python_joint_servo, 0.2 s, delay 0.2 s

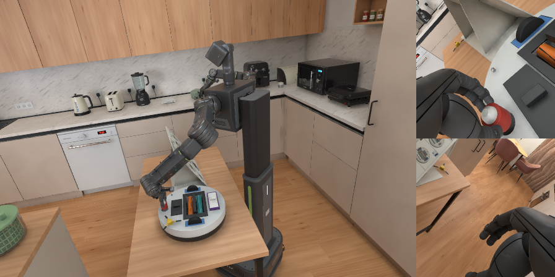R joints 89 69 -81 84 115 -72 -47, 530 -351 1169, 0 0 -100, 50 86 0, 45, tips 13 10 104, 20 68 105, 6 68 105, -8 34 56, -18 33 50. L joints 87 132 -124 89 136 -61 -114, 89 562 948, 0 0 -100, -70 71 0, 26, tips 13 -21 104, 20 -59 105, 5 -58 105, -9 -36 47, -18 -35 43. Torso joints 843. Base. Camera -694 1095 1661, 60 -69 -41, -78 -61 -11
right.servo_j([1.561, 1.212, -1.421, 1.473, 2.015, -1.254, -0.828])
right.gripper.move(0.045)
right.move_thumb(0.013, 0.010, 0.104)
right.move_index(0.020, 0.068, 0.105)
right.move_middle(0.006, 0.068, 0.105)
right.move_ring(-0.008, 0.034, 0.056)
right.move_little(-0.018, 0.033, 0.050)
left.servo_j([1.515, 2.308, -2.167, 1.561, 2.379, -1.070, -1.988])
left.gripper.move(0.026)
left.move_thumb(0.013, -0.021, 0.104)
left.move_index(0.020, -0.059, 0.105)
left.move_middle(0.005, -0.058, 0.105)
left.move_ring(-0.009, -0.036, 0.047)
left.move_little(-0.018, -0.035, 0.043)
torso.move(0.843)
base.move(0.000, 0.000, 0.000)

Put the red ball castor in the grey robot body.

right.move_middle(0.005, 0.068, 0.105)
right.move_little(-0.018, 0.033, 0.049)
left.servo_j([1.555, 2.303, -2.210, 1.536, 2.379, -1.059, -2.016])
left.gripper.move(0.011)
left.move_thumb(0.014, -0.032, 0.102)
left.move_index(0.019, -0.053, 0.104)
left.move_middle(0.005, -0.052, 0.103)
left.move_ring(-0.009, -0.036, 0.046)
left.move_little(-0.018, -0.034, 0.043)
